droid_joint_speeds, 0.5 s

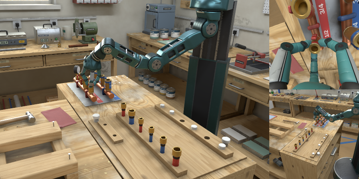R joints 41 53 66 -29 -79 -149, 498 -462 103, -1 -17 -99, -20 97 -16, 19, tips 0 -16 151, 17 10 151, -16 9 150. Torso joints 625. Base. Camera 1511 378 594, -81 -46 -37, -50 87 3

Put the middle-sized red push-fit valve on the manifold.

[0.00, 0.00, -0.02, 0.00, 0.02, 0.01, 1.00, 0.000, -0.055, 0.040, 0.067, 0.039, 0.065, -0.063, 0.037, 0.061, 0.001, 0.000, 0.000, 0.000]
